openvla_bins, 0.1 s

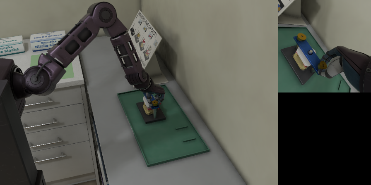R 68 42 1332, 3 82 57, 82 -34 45, 20, tips 12 21 104, 21 53 106, 5 54 105, -8 34 53, -17 33 48. Base. Camera 903, -3 -82 -57

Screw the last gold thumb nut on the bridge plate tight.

128 128 128 130 163 152 18 128 128 128 128 128 128 128 128 128 128 128 128 128 128 127 128 128 128
